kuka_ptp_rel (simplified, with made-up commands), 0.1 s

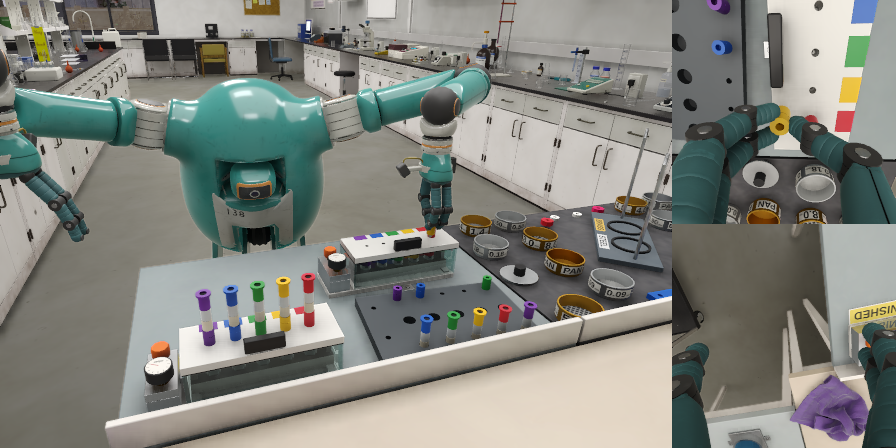R joints 117 76 -66 82 102 -107 -55, 553 -316 237, 1 0 -100, 0 100 0, 126, tips 0 -75 146, 12 74 147, -12 74 147. L joints 125 112 -92 126 -76 85 -134, 389 373 140, 5 1 -100, -99 -10 -5, 5, tips 0 11 145, 12 -11 146, -12 -11 147. Torso joints 389. Camera 1217 45 527, -90 14 -41, 15 99 1

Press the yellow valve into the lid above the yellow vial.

L: PTP_REL {A1 -0.43, A2 0.56, A3 0.01, A4 1.74, A5 -0.33, A6 -0.62, A7 1.06}
L: GRIP(0.0)
